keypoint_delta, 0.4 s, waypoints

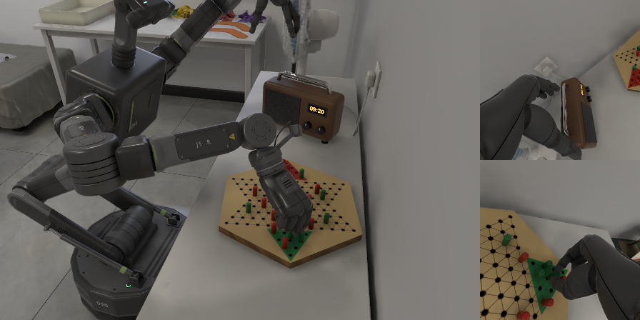R 109 567 561, 0 100 0, 65 0 -76, 1, tips 16 36 124, 17 58 125, 7 45 63, -10 43 56, -22 42 51. L 91 294 1053, 0 100 0, -96 0 29, 96, tips 15 12 123, 21 -106 124, 4 -106 125, -13 -107 122, -28 -104 102. Base. Camera 625, 0 57 82, 100 0 0

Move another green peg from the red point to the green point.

R501505500502499496497499503t501510497i501491496m500500500r500500500l500500500 B500500500
